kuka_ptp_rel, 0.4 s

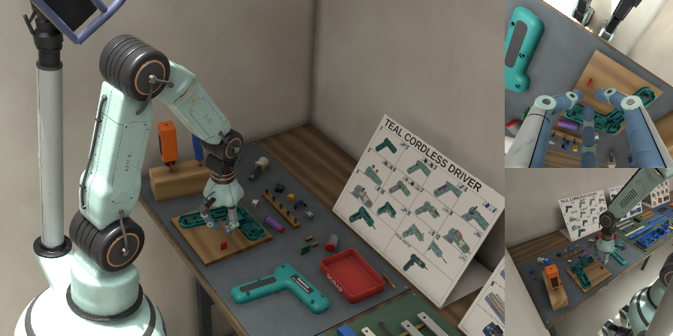R joints -13 2 138 -3 32 -75, 283 70 92, 0 1 -100, 0 100 1, 21, tips 0 -17 147, 17 10 147, -16 9 147. Torso joints 256. Base. Camera -339 -1124 1263, 41 69 -59, 86 -51 0

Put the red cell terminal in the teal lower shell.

PTP_REL {A1 -1.20, A2 4.17, A3 -0.86, A4 -0.70, A5 -3.30, A6 1.90}
GRIP(18.4)
